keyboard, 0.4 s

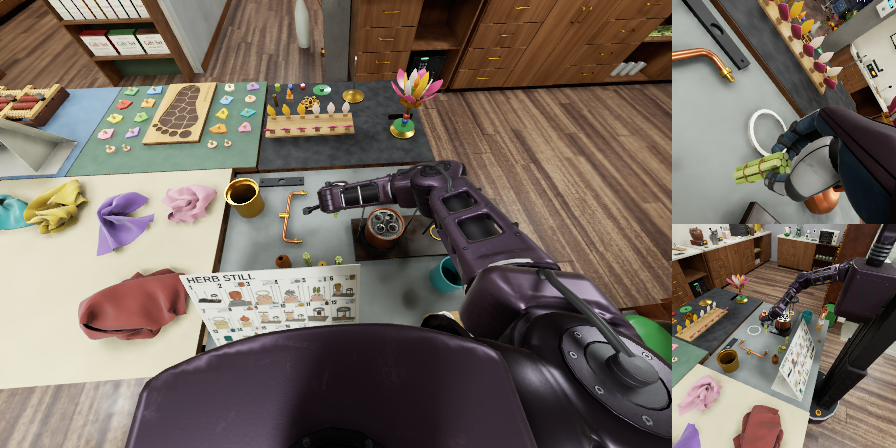R -4 650 426, 17 99 2, -9 0 100, 17, tips 13 25 104, 20 55 105, 5 54 105, -9 34 48, -18 34 44. Base. Camera 775, 0 88 47, 100 0 0

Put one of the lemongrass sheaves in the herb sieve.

> d31 r74 w26 q10 j1 x15
